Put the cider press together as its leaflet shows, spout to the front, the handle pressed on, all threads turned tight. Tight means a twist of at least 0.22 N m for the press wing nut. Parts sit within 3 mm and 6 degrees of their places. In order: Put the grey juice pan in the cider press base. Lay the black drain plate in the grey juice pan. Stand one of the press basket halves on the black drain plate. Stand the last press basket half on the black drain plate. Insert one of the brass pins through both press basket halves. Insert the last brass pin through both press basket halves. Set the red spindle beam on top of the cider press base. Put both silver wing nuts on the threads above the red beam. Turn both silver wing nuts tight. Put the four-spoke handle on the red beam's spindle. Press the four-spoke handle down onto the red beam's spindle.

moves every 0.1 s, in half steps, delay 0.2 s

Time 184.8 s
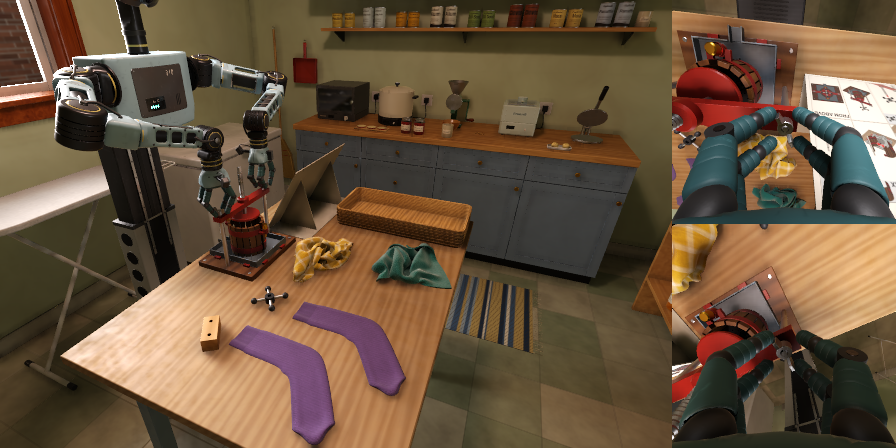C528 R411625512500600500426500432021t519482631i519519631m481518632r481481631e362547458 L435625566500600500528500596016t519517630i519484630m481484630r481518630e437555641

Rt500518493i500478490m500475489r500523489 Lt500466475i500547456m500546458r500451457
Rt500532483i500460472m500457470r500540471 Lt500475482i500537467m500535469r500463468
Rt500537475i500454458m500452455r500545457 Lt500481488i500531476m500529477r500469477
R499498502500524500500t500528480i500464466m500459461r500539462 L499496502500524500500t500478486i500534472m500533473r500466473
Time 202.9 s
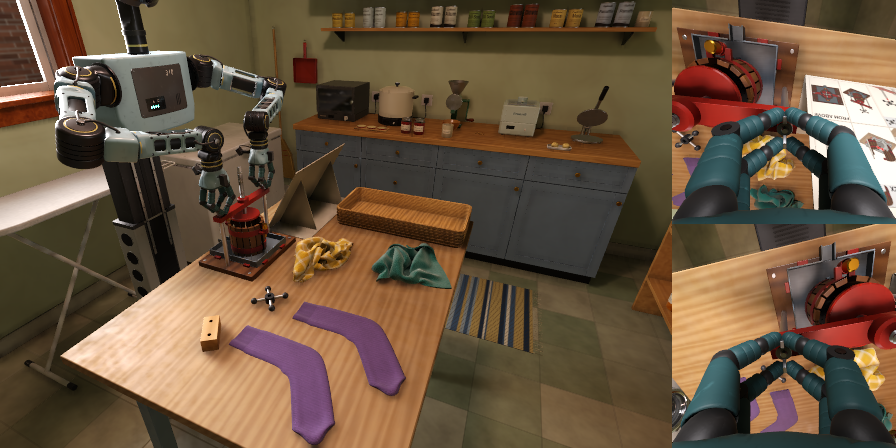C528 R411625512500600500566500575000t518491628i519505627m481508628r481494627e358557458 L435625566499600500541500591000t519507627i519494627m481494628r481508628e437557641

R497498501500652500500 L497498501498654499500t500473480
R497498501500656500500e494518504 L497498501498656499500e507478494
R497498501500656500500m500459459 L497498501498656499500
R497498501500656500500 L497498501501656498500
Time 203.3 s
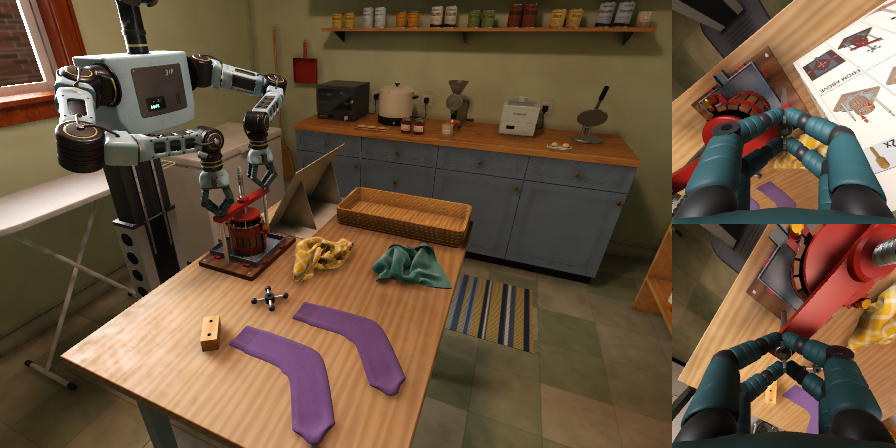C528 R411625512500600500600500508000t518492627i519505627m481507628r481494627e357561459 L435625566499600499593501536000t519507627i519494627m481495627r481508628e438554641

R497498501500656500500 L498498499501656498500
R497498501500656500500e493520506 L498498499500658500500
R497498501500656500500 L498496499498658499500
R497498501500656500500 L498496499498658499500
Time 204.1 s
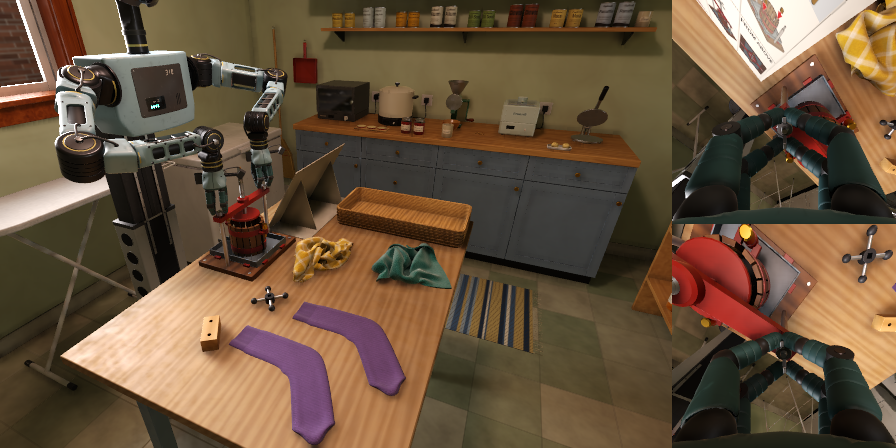C528 R411625512500600500501500400000t518492627i519505627m481507628r481495627e354567461 L435626566500600500529500404000t519507627i519494627m481495627r481508628e439548639

R497496503500560500500t500508496i500487493m500486493r500513493 L496496498498658499500
R497496501501536498500t500499500i500501500m500501500r500499500 L496496498498658499500
Rt500497500i500503500m500503500r500497500 L496496498498658499500
R497498501500508500500t500495500i500505500m500504500r500495500 L496496500500658500500e504482491
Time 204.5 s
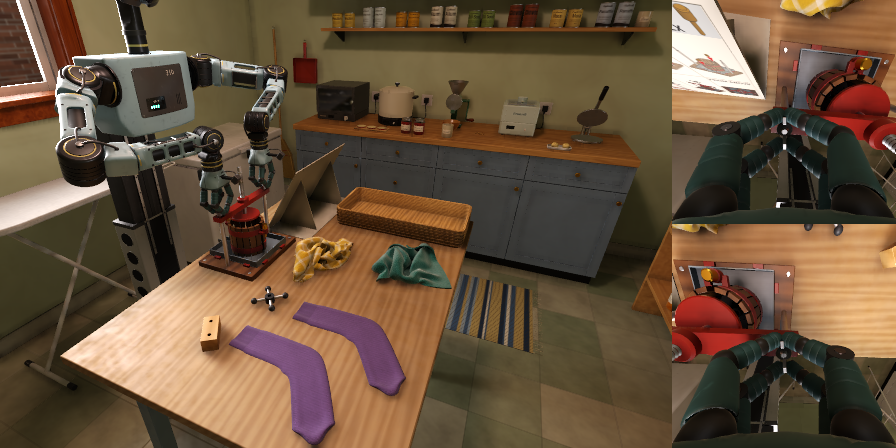C528 R411625512500600500460500408000t518491628i519506628m481509629r481494628e353569461 L435626566500600500450500413000t519507627i519494627m481495627r481507628e440546639

R497498501500504500500t500487502i500515502m500512501r500485502 L496496500500656500500
Rt500487503i500516503m500515502 L496496500500656500500
Rt500491503m500511502r500488503 L496496500500656500500
Rm500505501 L496496500500658500500
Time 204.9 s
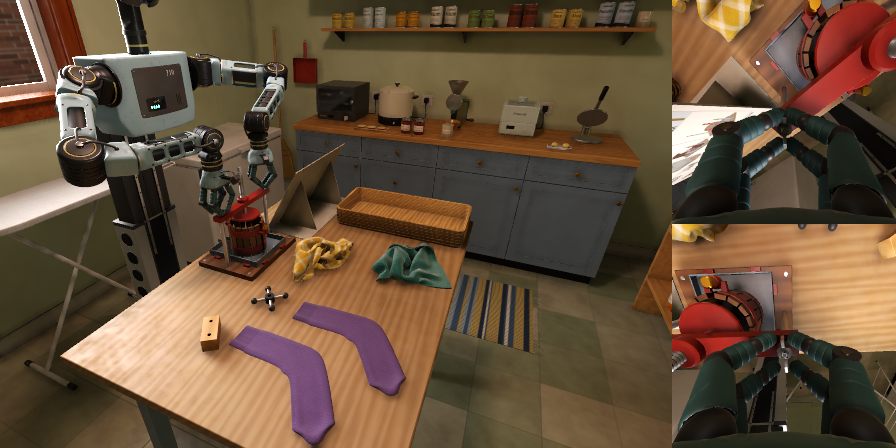C528 R411625512500600500456500410022t518479630i519517629m481519630r481483629e354569461 L435626566500600500403500477000t519507627i519494627m481495627r481507628e440544638

Rr500496501 L496496500500658500500t499473481i500539461
L496496500500658500500e503482488
L496496500500656500500
L495496502500652500500
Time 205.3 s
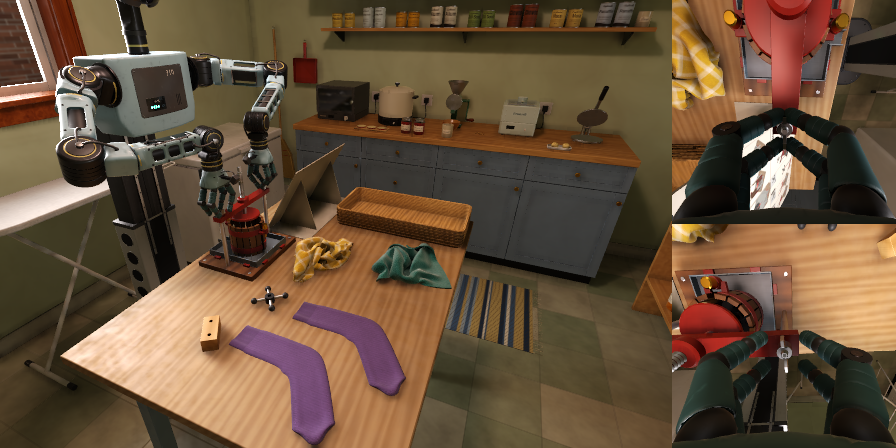C528 R411625512500600500456500410032t518476631i519524631m481524631r481476631e353569461 L435626566500600500417500556000t518507627i519494627m481495627r481507628e441542637

L497496503500626500500
L497496503500596500500t500479487i500533473m500533473r500466473
L497496501500562500500t500492496i500513493m500513493r500487493
L497496501500536500500t500501500i500499500m500499500r500501500
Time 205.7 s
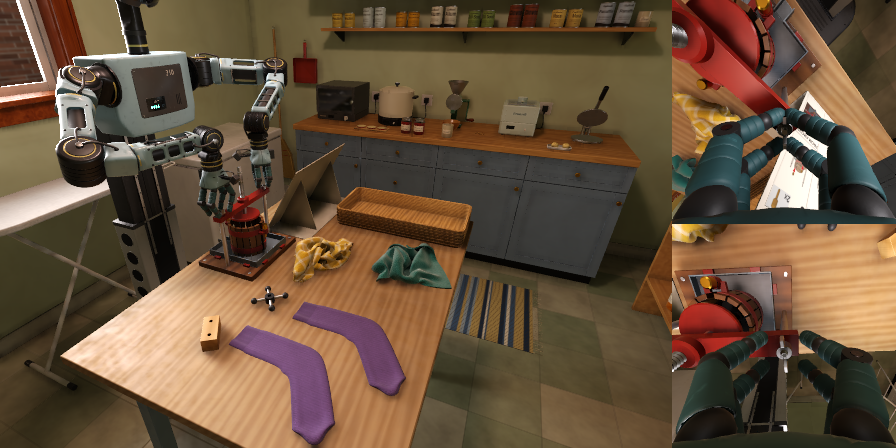C528 R411625512500600500456500410032t518476631i519524631m481524631r481476631e353569461 L435626566500600500474500596000t518507627i519494627m481495627r481508628e441540636

L497496501500518500500t500503500i500497500m500497500r500503500
R497500501 L497496501500508500500t500505500i500496500m500495500r500504500
L497498501t500513502i500487501m500485501r500512501
Lt500513503i500484502m500485502r500513502
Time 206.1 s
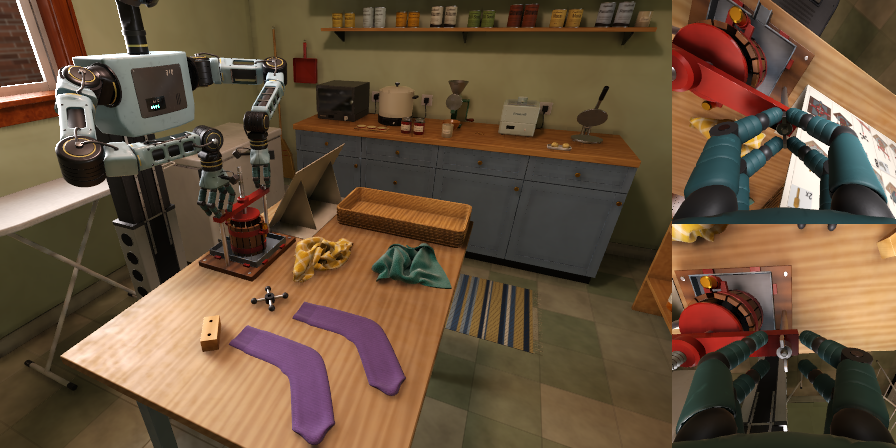C528 R411625512500600500456500410032t518476631i519524631m481524631r481476631e354569461 L435625566500600500489500599004t518510627i519490628m481491628r481511628e441540636

Li500488502m500488502
Li500494502m500494502r500506502
R497498501500492500500 L497500501500492500500t500502501
R497498501500456500500 L497498501500456500500i500499501
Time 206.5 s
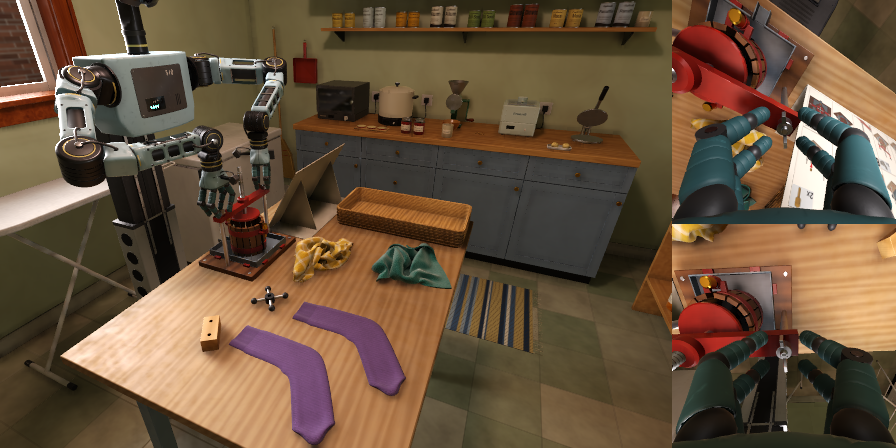C528 R411625512500600500456500410032t518476631i519524631m481524631r481476631e353569461 L435625566500600500490500599030t518523630i519477630m481477630r481523630e441540636

R497498501500414500500 L497498501500412500500m500499500
R497498501500378500500 L497498501500374500500t500501500
R499498502500360500500e512474492 L497500501500356500500e499508502
R497500501500354500500 L499500502500348500500
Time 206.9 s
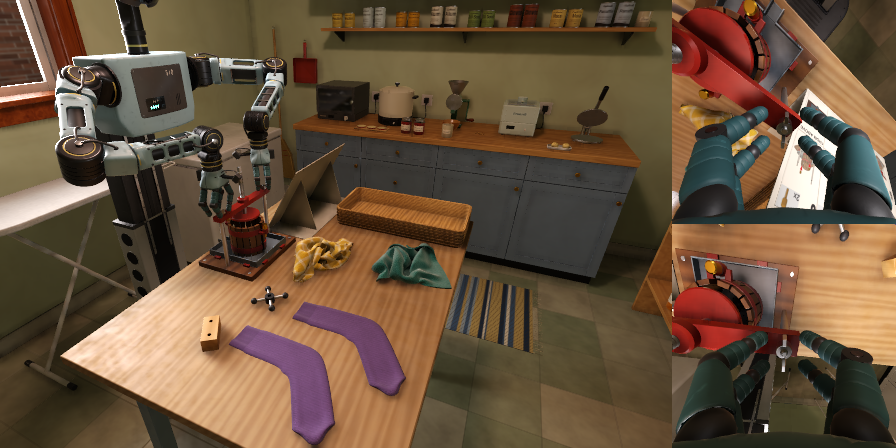C528 R411625512500600500488500401032t518476631i519524631m481524631r481476631e354568461 L435625566500600500457500590032t518524631i519476631m481476631r481525631e441541637

R500500500500352500500 L499500502500346500500
R498500499500350500500 L497498501500346500500
R497498501500350500500 L497498501500346500500
R497498501501350498500e509474493 L497498501500346500500
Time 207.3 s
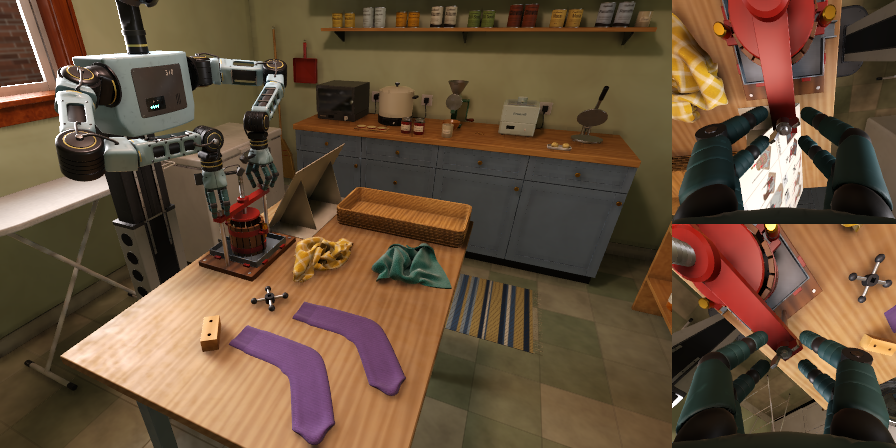C528 R411625512500600500561500421032t518476631i519524631m481524631r481476631e356564460 L435625566500600500405500532033t518525631i519475631m481476631r481525631e441542637

R497498501500350500500 L497500501500346500500
R497498501500350500500 L497500501500344500500e498512504
R497498501500350500500 L497500501500344500500
R497498501500350500500 L499498502502346501500
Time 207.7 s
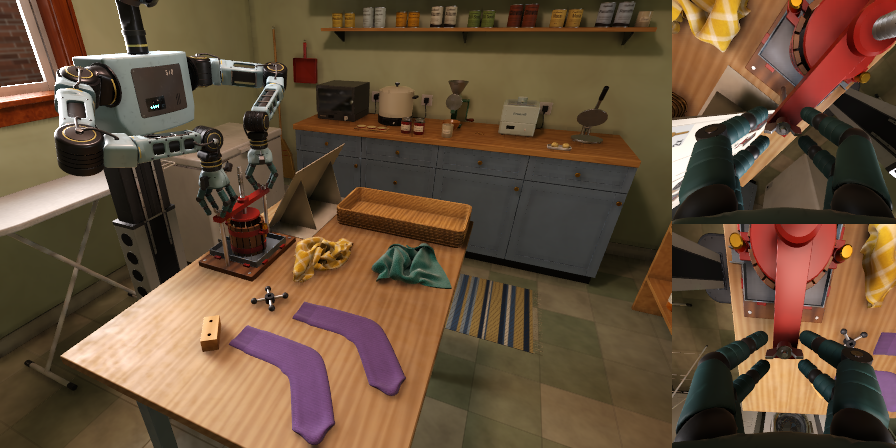C528 R411625512500600500599500487032t518476631i519524631m481524631r481476631e357561459 L435625566500600499411500454033t518525631i519475631m481476631r481525631e440545638

R497500501500352500500 L499498502502352501500t500494500i500506500m500505500r500494500
R498500499500350500500 L497498501500386500500t500496499i500506499m500505499r500494499
R500500500500350500500e510478498 L497500501500428500500t500484494i500525490m500525491r500474490
R499498502500350500500 L497500501500464500500t500496500i500505500m500504500r500495500
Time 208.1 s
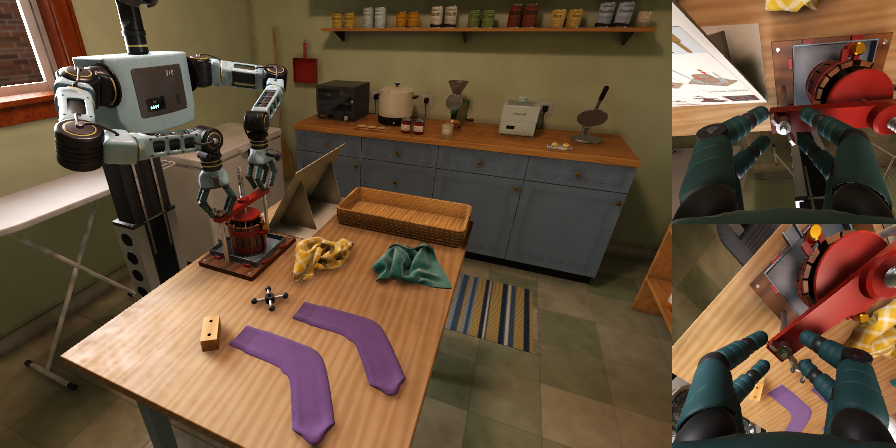C528 R411625512500600500579500561032t518476631i519524631m481524631r481476631e358558458 L435625566500600500468500405026t518521631i519479631m481478631r481521631e440547639

R499498502500350500500 L497500501i500497502m500501502r500501502
R497498501500350500500 Lt500502503m500496504r500509503
R497500501500350500500 Lt500497499i500506498m500505499r500494498
R497498501500350500500e511478500 Lt500480491i500532483m500529484r500469483
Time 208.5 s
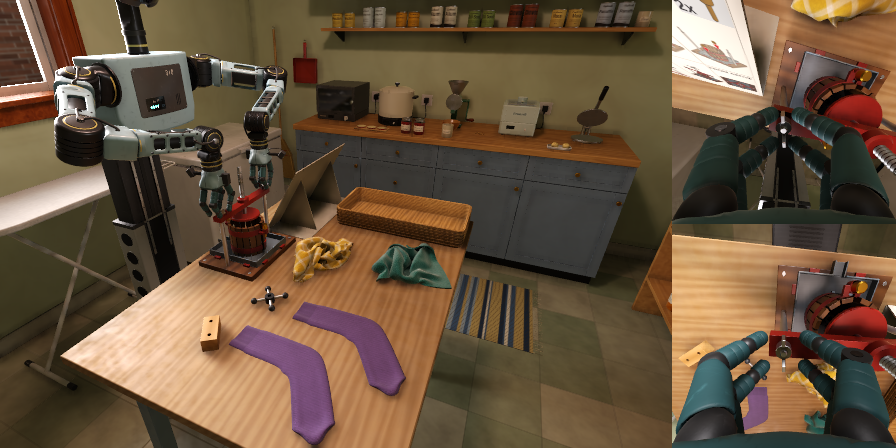C528 R411625512500600500503500600032t518476631i519524631m481524631r481476631e359555458 L435625566499600500484500401017t518516631i519482631m481486631r481516631e440547639

R497498501498350499500 Lt500494498i500512496m500510496r500489496
R497498501498350499500 Lt500485492i500524486m500524485r500477486
R497500501500352500500 Lt500491496i500516491m500519490r500483491
R498500499500352500500 Lt500494498i500511495m500514494r500487494
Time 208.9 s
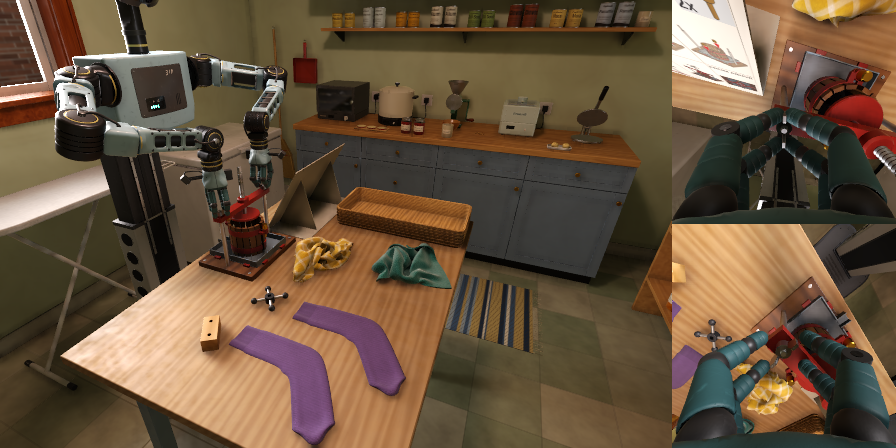C528 R411625512500600500431500573032t518476631i519524631m481524631r481476631e360552458 L435626566499600500484500401000t518508627i519493628m481493628r481507628e440547639

R498500499500350500500 Lt500495499i500509496m500512495r500489495
R498498499500350500500e509478499 Lt500496499r500490495
R498498499500350500500 Lt500497499i500506497m500509496r500492497
R496500500500350500500 Lt501500500i500502499m500505498r500496499
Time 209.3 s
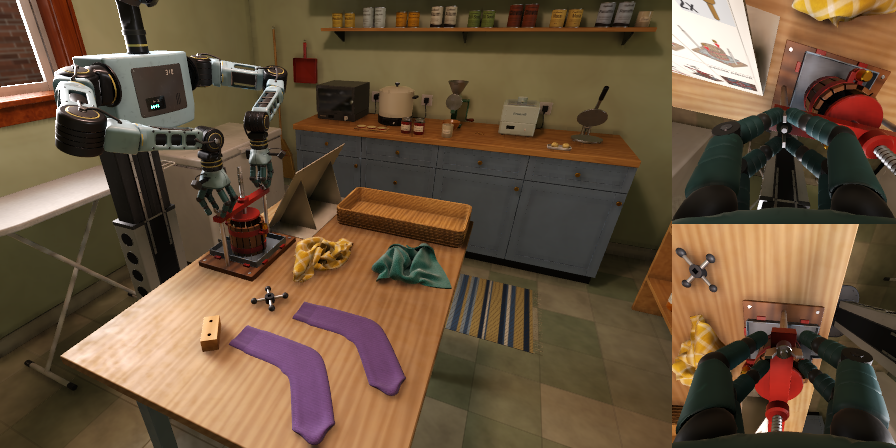C528 R411625512500600500400500503032t518476631i519524631m481524631r481476631e361550458 L435625566499600500484500401000t518508628i519493628m481492629r481508628e440547639

R497500501500356500500t500506500i500495500m500494500r500505500 Lt500502501i500499500m500502499r500499500
R497500501501390498500t500504499i500495499m500494499r500506499 Lt500503501i500498501m500501500r500501500
R498500499501430498500t500517494i500475490m500474490r500526490 Lt500503501i500497501m500499500r500502500
R498500499500466500500t500505500i500496500m500495500r500504500 Lt500503501i500497501m500498501r500503501
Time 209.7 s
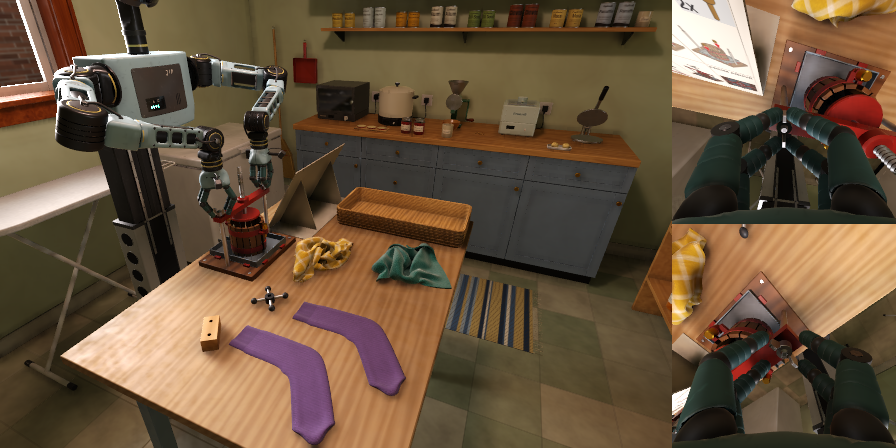C528 R411625512500600500422500438024t518480631i519520630m481519631r481480630e362548458 L435625566499600500484500401004t519511629i519491629m481491629r481509629e440547639

R498500499500486500500t500497501i500499502m500503501r500501502 Lt500503502i500495502m500494502r500505503
Rt500500501i500500501m500497499r500501501 Li500496502m500494502r500504502
Rt500519491i500473486m500471484r500527485
Rt500533479i500457465m500454464r500543464 Lm500499500
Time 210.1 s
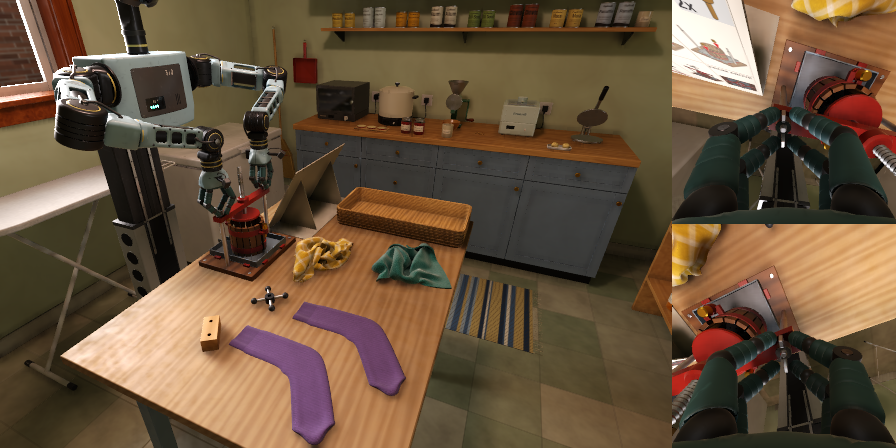C528 R411625512500600500428500430015t518483630i519513630m481516630r481487630e362547458 L435625566499600500484500401011t519514631i519487630m481487631r481513631e440547639

Rt501500500i500499500m500498500r500502500
R497498501500508500500t501508497i500487493m500484492r500516492 L497498501500506500500t500496500i500504500m500505500r500496500
R497498501500544500500t501517491i500474482m500472481r500529480 L497498501500532500500t500490496i500515494m500515494r500485494
R497498501500586500500t500520488i500471479m500468477r500532476 L499500502500564500500t500496500i500504500m500504500r500497500
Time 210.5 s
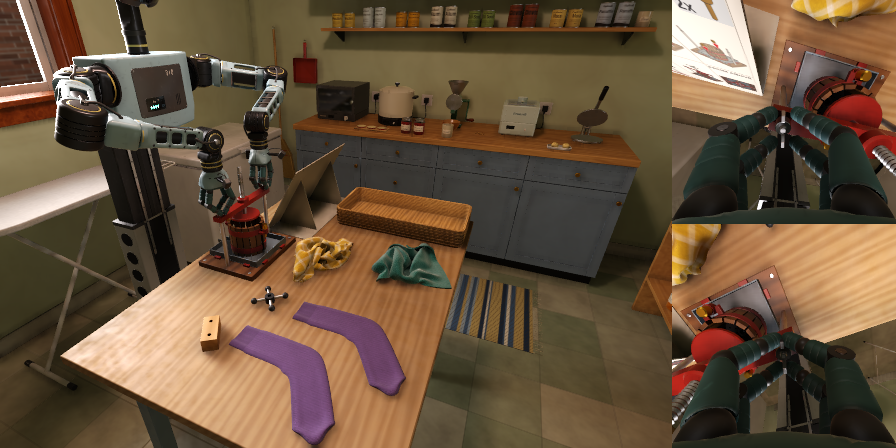C528 R411625512500600500428500431000t519490628i519506627m481509628r481493628e362547458 L435625566499600500483500401011t519514631i519486631m481486631r481513631e440547639

R497498501500622500500e497508501 L499500502498590499500t500488494i500518491m500517491r500483491e503486493
R497498501498640499500t500519489m500468476 L497498501498604499500t500483491i500527483m500526484r500473484
R497498501498648499500t500522486i500468474m500465471r500534471 L498498499498610499500t500485492i500525485m500523486r500475485
R497498501498650499500t500525483i500465468m500461465r500537465 L498498499498606499500t500489494i500522487m500519489r500479487
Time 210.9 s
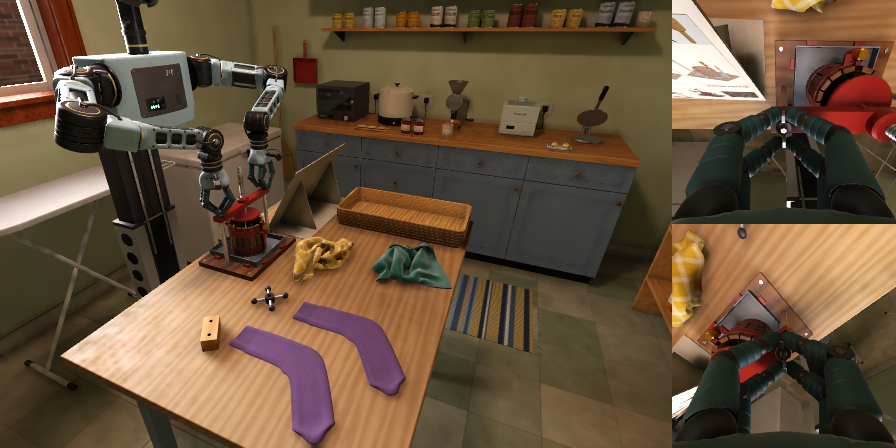C528 R411626512500600500403500475000t519491627i519505627m481508628r481495627e361549458 L435626566499600500448499415000t519506629i519492630m481493629r481508629e440546639

R497498501500650500500t500528480i500462463m500459460r500540460 L498498499501578498500t500490495i500520489m500518490r500481489
R497498501500650500500 L498498499501546498500i500519489m500517490r500482490
R497498501500650500500e497514501 Lt500491495m500517491
R497498501500650500500
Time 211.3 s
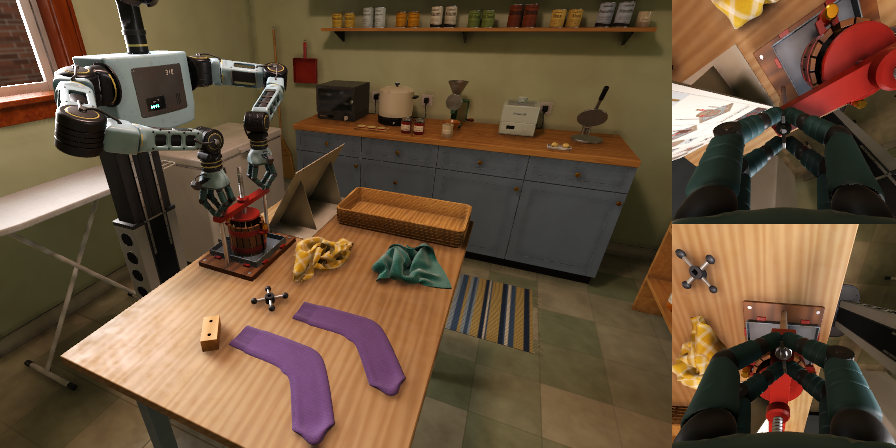C528 R411626512500600500414500551000t518491627i519504627m481508628r481495627e360552457 L435626566500600500415500447000t519506629i519492630m481493629r481507629e440545638

R497498501500650500500 Li500519490
R497496501500652500500 Lt500489495i500521489m500519490r500480489
R497496501500652500500 Lt500488494i500523487m500521488r500478487
R497496501500652500500e497514503 Lt500487493i500523486m500522487r500477486
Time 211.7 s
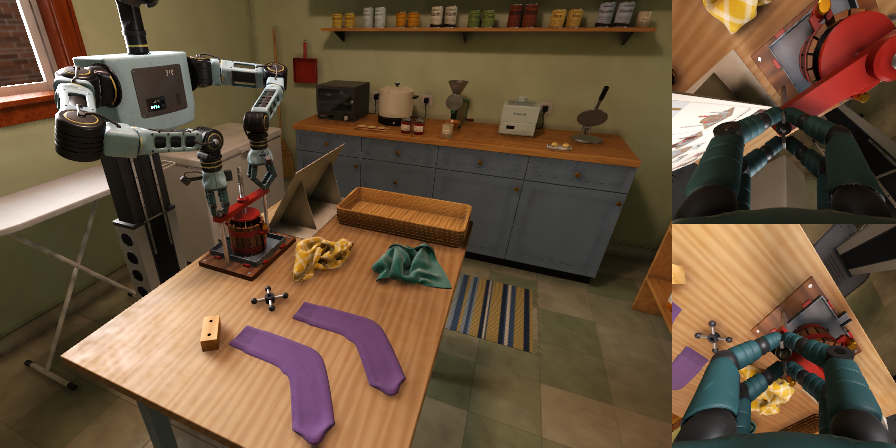C528 R411626512500600500475500597000t518491627i519504627m481508628r481495627e359554458 L435626566500600500414500449000t519507629i519492630m481493629r481507629e440545638

R498496499500650500500 L498498499498500499500t500488494m500521488r500478487
R498496499500650500500 Li500522487
R497496501502650501500
R497496501502650501500
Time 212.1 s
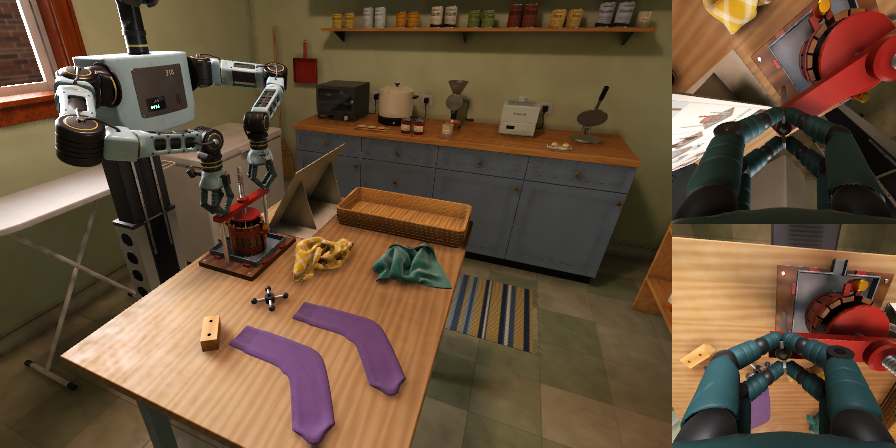C528 R411626512500600500551500586000t518491627i519504627m481508628r481495627e358557458 L435626566500600500414500450000t519507629i519492630m481493629r481507629e440545638

R497496501502652501500e496518505
R497496501500644500500 Lm500520489r500479488
R497496501500608500500
hold
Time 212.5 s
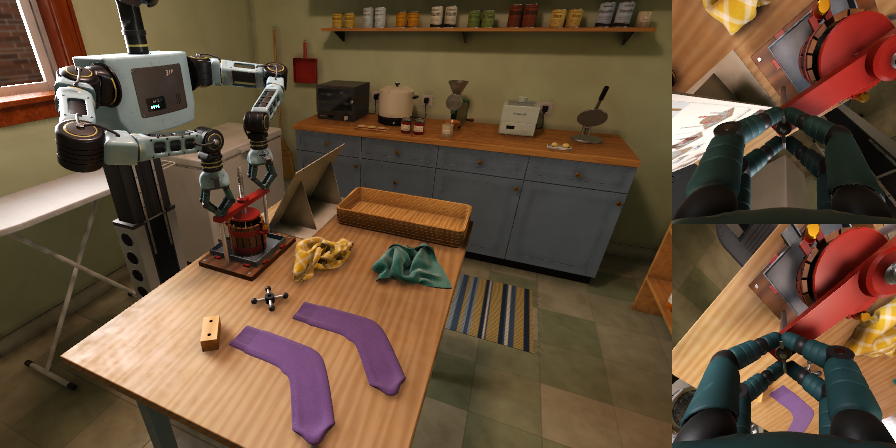C528 R411626512500600500597500524000t518491627i519504627m481508628r481495627e357560458 L435626566500600500414500450000t519507629i519492630m481493629r481507629e440545638

hold
Rt500525483i500464466m500461462r500539462
Rt500521488i500469475m500465471r500534471
Rt500523486i500467472m500463468r500536468
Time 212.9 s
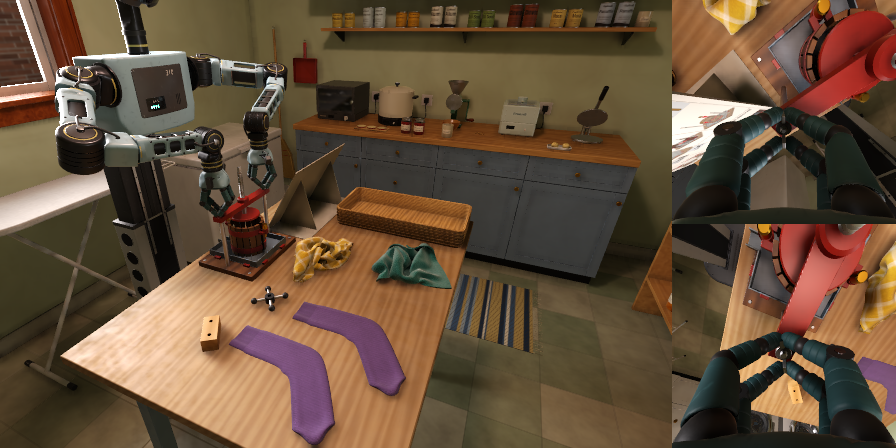C528 R411626512500600500600500497000t518491627i519504627m481508628r481495627e357561459 L435626566500600500413500450000t519507629i519492630m481493629r481507629e440545638

R497496501500504500500t500527481i500462463m500459459r500540458 L498498499500502500500t500485492i500526483m500525484r500474483
R496496500500524500500 L498498499500522500500t500475483i500539466m500538468r500461466
R497496501500546500500 L498498499500546500500t500470477i500544455m500543457r500456455
R496496500500566500500i500463464 L498496499498564499500t500470476i500544454m500543456r500456454
R496496500500572500500t500524484i500466469m500462464r500537464 L496496498498570499500t500470477
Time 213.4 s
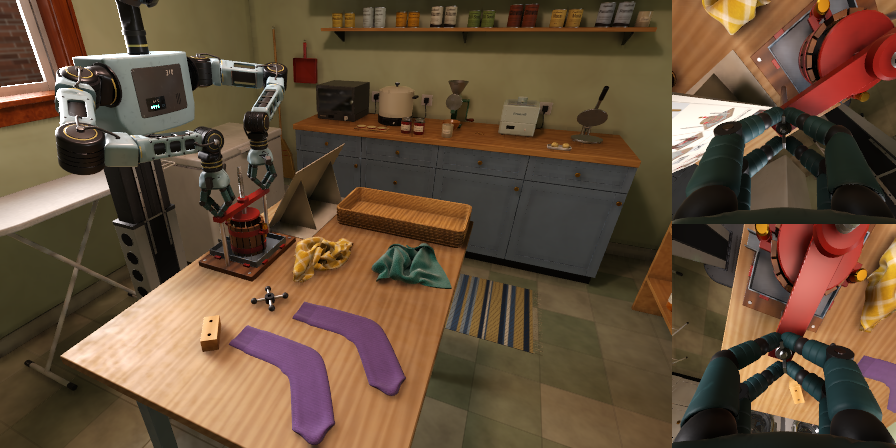C528 R411626512500600500599500488000t518491627i519504627m481508628r481495627e357561459 L435626566500600500410500457000t519506628i519493629m481494629r481507629e440544638

R496496500500556500500t500521488i500469475m500465470r500534470 L496496498498554499500
Rt501524484i500466469m500461464r500537464 L496496498498534499500
Rt501527481i500463464m500459458r500540458
hold
